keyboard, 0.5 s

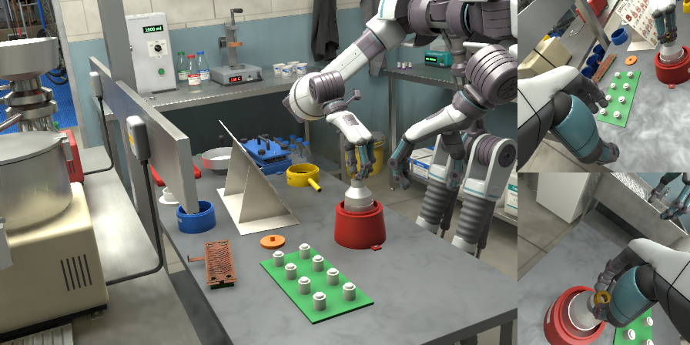R 231 511 1377, 0 100 0, 40 0 -92, 20, tips 21 34 153, 34 73 155, 9 77 154. L 315 412 1020, -1 100 0, 90 1 -44, 69, tips 21 -13 153, 34 -102 155, 9 -103 155. Base. Camera 716, -3 34 94, 100 9 0

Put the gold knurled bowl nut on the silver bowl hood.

R> a1 s2 e53 x15
